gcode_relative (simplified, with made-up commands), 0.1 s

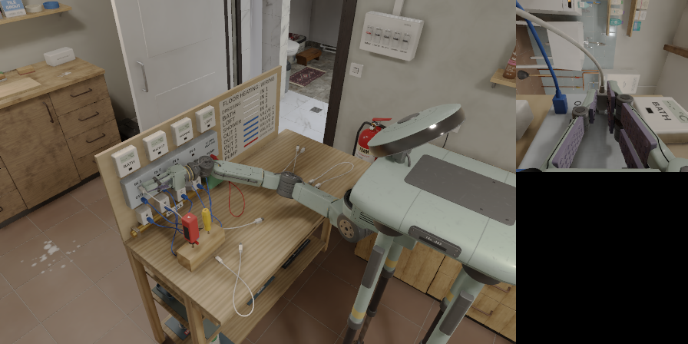R 892 372 1047, 18 98 7, -4 -6 100, 13. Base. Camera -51 908 1919, 49 -62 -62, -78 -63 1

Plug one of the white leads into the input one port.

G91 G1 X-0.5 Y0.0 Z0.0 A-0.1 B0.3 C0.4 S0.4
